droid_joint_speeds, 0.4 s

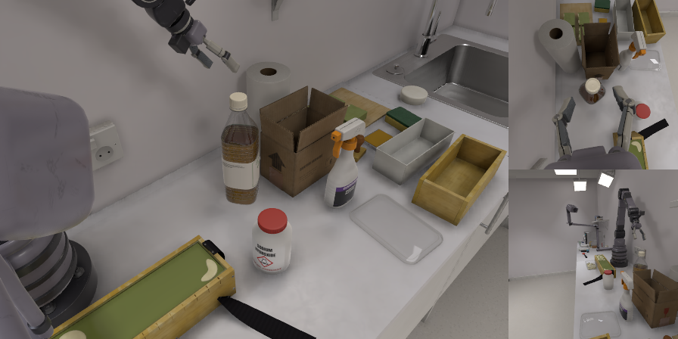R joints 7 10 124 3 10 159, 430 -52 358, 59 -7 -80, 14 -97 18, 59. Camera 35 -593 678, 50 57 -66, 74 -67 -1

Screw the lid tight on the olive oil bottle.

done
